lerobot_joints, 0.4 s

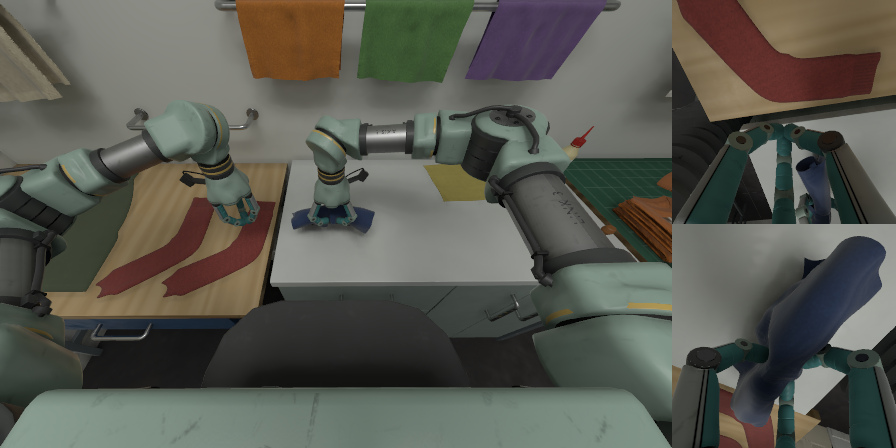R joints 92 10 -101 89 -117 96 50, 497 9 493, 1 -1 -100, -100 1 -1, 30, tips 0 -25 135, 17 14 132, -17 14 132. L joints 79 47 -73 112 131 -125 -51, 459 229 539, -1 -1 -100, 93 36 -1, 0, tips 0 7 146, 7 -4 147, -7 -4 147. Torso joints 346. Base. Head 0 52. Camera 102 2 973, 62 0 -79, 0 -100 0
{"right_j1.pos": 92.4, "right_j2.pos": 10.2, "right_j3.pos": -100.6, "right_j4.pos": 89.0, "right_j5.pos": -117.5, "right_j6.pos": 96.2, "right_j7.pos": 49.8, "right_grip.pos": 21, "right_thumb_x.pos": 0.0, "right_thumb_y.pos": -25.5, "right_thumb_z.pos": 134.9, "right_index_x.pos": 17.2, "right_index_y.pos": 13.8, "right_index_z.pos": 131.9, "right_middle_x.pos": -17.3, "right_middle_y.pos": 13.5, "right_middle_z.pos": 131.7, "left_j1.pos": 79.0, "left_j2.pos": 46.7, "left_j3.pos": -73.1, "left_j4.pos": 112.1, "left_j5.pos": 130.6, "left_j6.pos": -125.1, "left_j7.pos": -51.1, "left_grip.pos": 0, "left_thumb_x.pos": 0.0, "left_thumb_y.pos": 7.5, "left_thumb_z.pos": 146.2, "left_index_x.pos": 6.5, "left_index_y.pos": -3.7, "left_index_z.pos": 146.6, "left_middle_x.pos": -6.8, "left_middle_y.pos": -3.6, "left_middle_z.pos": 146.5, "t1.pos": 346.5, "forward.pos": 0.0, "left.pos": 0.0, "turn_left.pos": 0.0, "pan.pos": -0.1, "tilt.pos": 51.7}

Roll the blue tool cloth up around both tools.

{"right_j1.pos": 94.1, "right_j2.pos": 10.9, "right_j3.pos": -99.5, "right_j4.pos": 95.1, "right_j5.pos": -117.5, "right_j6.pos": 97.8, "right_j7.pos": 54.3, "right_grip.pos": 11, "right_thumb_x.pos": 0.0, "right_thumb_y.pos": -18.4, "right_thumb_z.pos": 131.7, "right_index_x.pos": 16.4, "right_index_y.pos": 9.0, "right_index_z.pos": 130.7, "right_middle_x.pos": -16.4, "right_middle_y.pos": 9.7, "right_middle_z.pos": 130.5, "left_j1.pos": 79.0, "left_j2.pos": 46.7, "left_j3.pos": -73.1, "left_j4.pos": 112.1, "left_j5.pos": 130.5, "left_j6.pos": -125.1, "left_j7.pos": -51.1, "left_grip.pos": 0, "left_thumb_x.pos": 0.0, "left_thumb_y.pos": 4.2, "left_thumb_z.pos": 144.3, "left_index_x.pos": 1.5, "left_index_y.pos": -0.9, "left_index_z.pos": 143.7, "left_middle_x.pos": -2.6, "left_middle_y.pos": -1.7, "left_middle_z.pos": 144.3, "t1.pos": 346.5, "forward.pos": -0.1, "left.pos": -0.1, "turn_left.pos": 0.0, "pan.pos": -0.1, "tilt.pos": 51.7}
